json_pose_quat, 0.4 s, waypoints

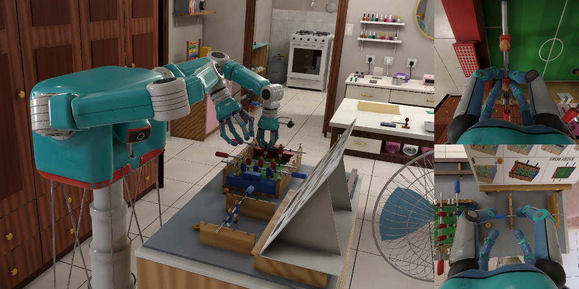R 441 80 252, 57 -4 -82, -60 -71 -38, 44, tips 0 -29 123, 29 0 123, 0 29 123, -29 0 123. L 401 489 91, -3 0 -100, 71 -70 -2, 15, tips 0 13 123, 15 0 122, 0 -15 123, -14 0 123. Base. Camera 852 -1131 675, -36 87 -33, 92 39 4
{"right": {"position": [0.441, 0.080, 0.252], "rotation": [0.097, -0.880, 0.369, -0.282], "gripper": 0.044, "thumb": [0.000, -0.029, 0.123], "index": [0.029, 0.000, 0.123], "middle": [0.000, 0.029, 0.123], "ring": [-0.029, 0.000, 0.123]}, "left": {"position": [0.401, 0.489, 0.091], "rotation": [0.005, -0.923, -0.384, 0.013], "gripper": 0.015, "thumb": [0.000, 0.013, 0.123], "index": [0.015, 0.000, 0.122], "middle": [0.000, -0.015, 0.123], "ring": [-0.014, 0.000, 0.123]}, "base": [0.000, 0.000, 0.000]}

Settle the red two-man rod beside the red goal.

{"right": {"rotation": [0.097, -0.879, 0.369, -0.284], "ring": [-0.030, 0.000, 0.123]}, "left": {"position": [0.401, 0.489, 0.081], "rotation": [0.006, -0.923, -0.383, 0.013], "gripper": 0.000, "thumb": [0.000, 0.004, 0.118], "index": [0.004, 0.000, 0.116], "middle": [0.001, 0.000, 0.115], "ring": [-0.001, 0.000, 0.116]}}
